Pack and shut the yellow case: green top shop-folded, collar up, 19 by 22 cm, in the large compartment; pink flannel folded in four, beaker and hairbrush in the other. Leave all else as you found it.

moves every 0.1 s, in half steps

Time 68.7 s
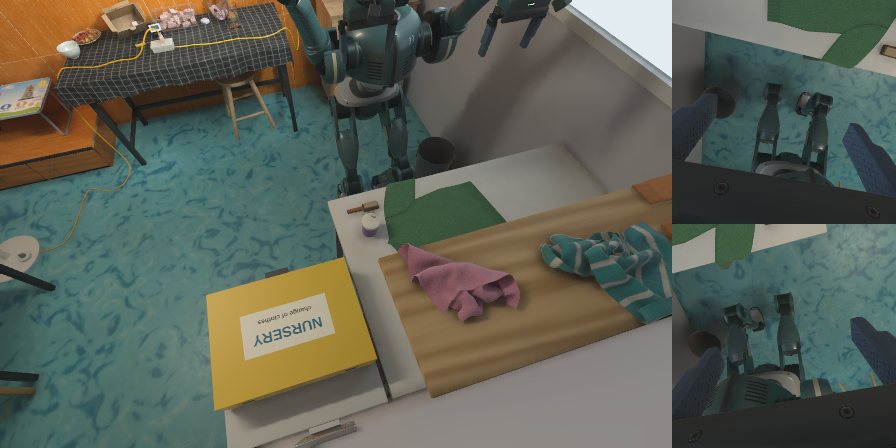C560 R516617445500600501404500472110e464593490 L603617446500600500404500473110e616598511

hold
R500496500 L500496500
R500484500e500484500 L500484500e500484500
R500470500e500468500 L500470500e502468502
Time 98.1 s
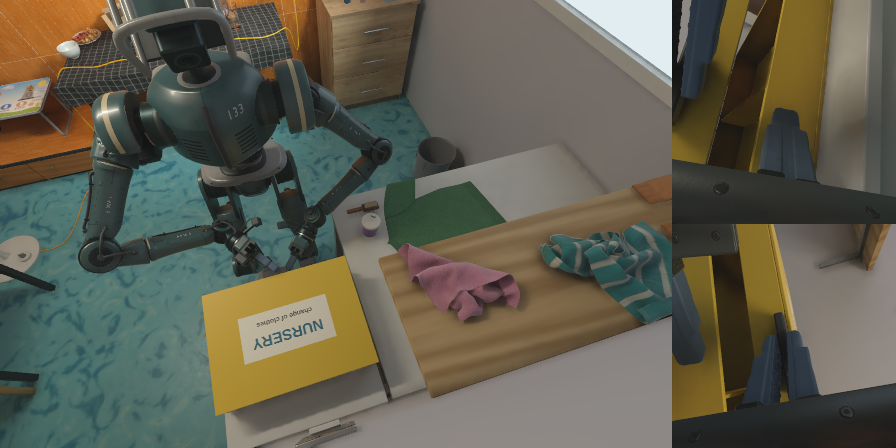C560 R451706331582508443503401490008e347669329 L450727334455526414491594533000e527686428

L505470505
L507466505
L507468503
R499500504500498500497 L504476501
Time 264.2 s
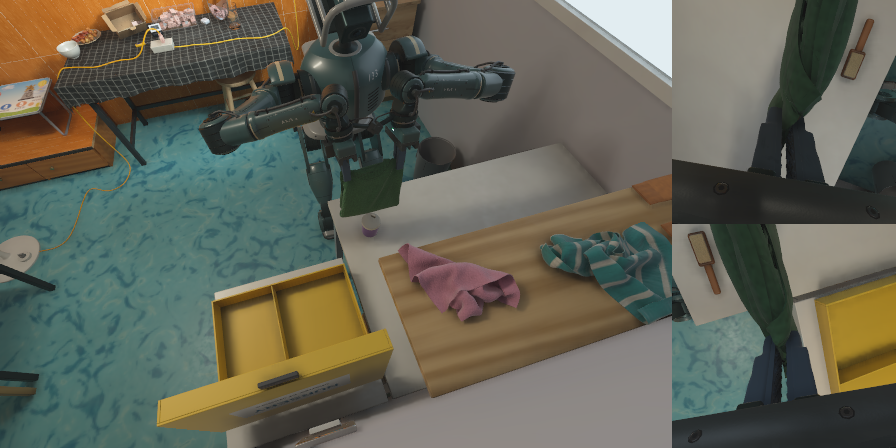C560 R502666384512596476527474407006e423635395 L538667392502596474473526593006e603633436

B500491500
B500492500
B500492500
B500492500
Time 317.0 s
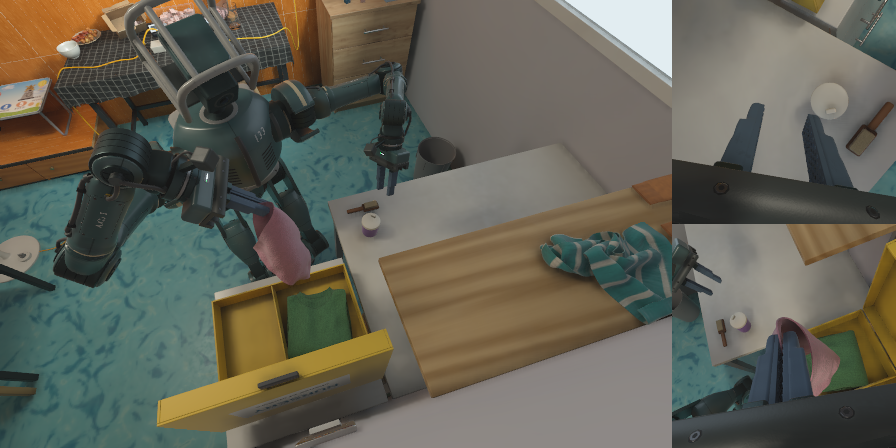C560 R465612324570571509513500401002e378629307 L529679379496589455446536576035e538655475

hold
hold
hold
hold
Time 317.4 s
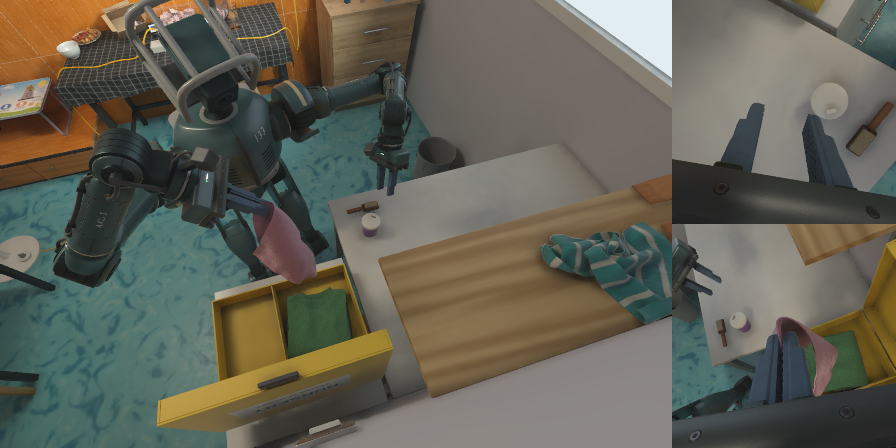C560 R465612324570571509513500401002e378629307 L529679379496589455446536576035e538655475

hold
hold
hold
hold
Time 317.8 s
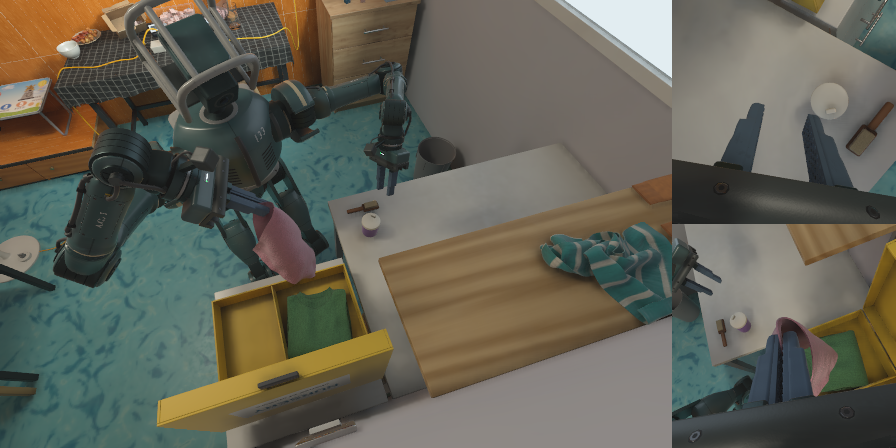C560 R465612324570571509513500401002e378629307 L529679379496589455446536576035e538655475

hold
hold
hold
hold
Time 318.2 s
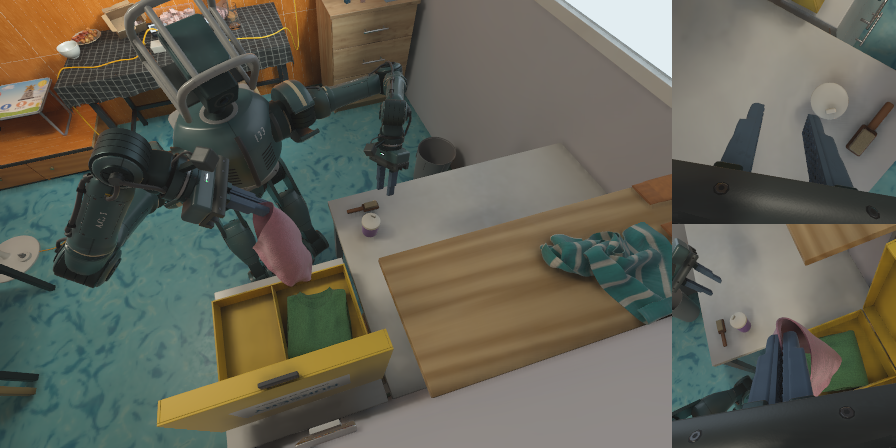C560 R465612324570571509513500401002e378629307 L529679379496589455446536576035e538655475

hold
hold
hold
hold
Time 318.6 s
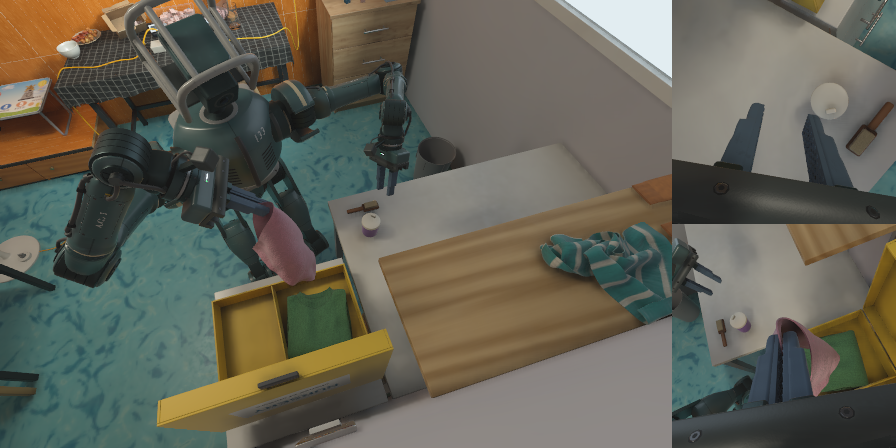C560 R465612324570571509513500401002e378629307 L529679379496589455446536576035e538655475

hold
hold
hold
hold
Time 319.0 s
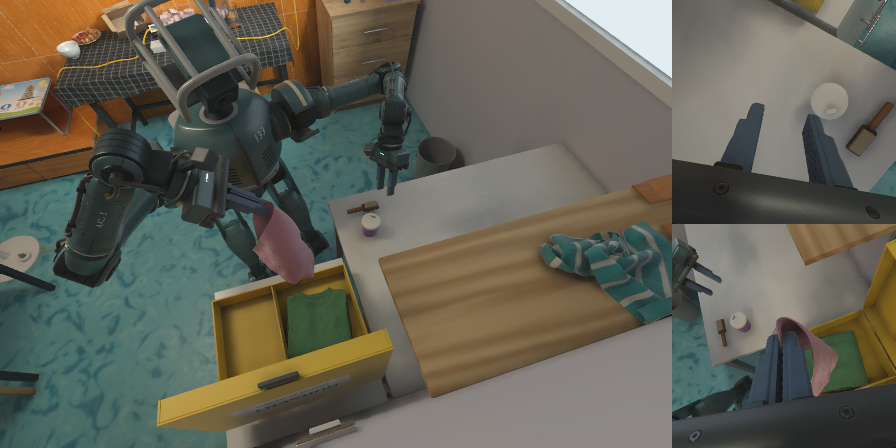C560 R465612324570571509513500401002e378629307 L529679379496589455446536576035e538655475

hold
hold
hold
hold
